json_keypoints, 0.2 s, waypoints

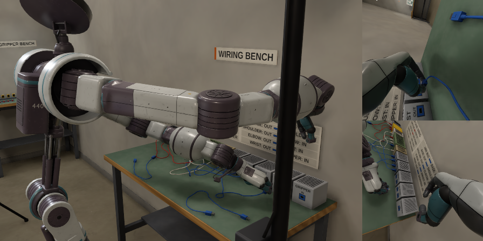R 762 -584 305, 15 -13 -98, 63 77 0, 14, tips 24 34 133, 26 83 136, 9 55 93. L 714 -435 46, 70 -2 -71, -7 99 -10, 2, tips 14 -41 153, 24 -72 155, 9 -56 79. Base. Camera -370 -1276 739, 58 77 -27, 80 -60 -2
{"right": {"points": [744.0, -569.1, 422.5, 751.5, -597.6, 304.9, 773.3, -570.9, 304.9], "thumb": [23.9, 33.8, 133.3], "index": [25.7, 82.8, 135.6], "middle": [8.7, 54.6, 92.6]}, "left": {"points": [629.7, -432.2, 131.4, 713.5, -424.0, 45.3, 715.0, -445.6, 47.4], "thumb": [14.4, -41.5, 152.9], "index": [24.4, -71.7, 154.9], "middle": [8.9, -55.6, 78.5]}, "base": [0.0, 0.0, 0.000]}

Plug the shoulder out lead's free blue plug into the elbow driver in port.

{"right": {"points": [743.9, -569.0, 422.4, 751.5, -597.3, 304.8, 773.1, -571.0, 304.8], "thumb": [23.9, 33.1, 133.3], "index": [25.0, 82.1, 135.5], "middle": [8.7, 54.6, 92.7]}, "left": {"points": [629.6, -432.2, 131.5, 713.4, -424.6, 45.3, 714.7, -445.0, 47.3], "thumb": [18.6, -50.0, 151.5], "index": [25.3, -64.4, 152.8], "middle": [8.9, -55.6, 78.4]}}
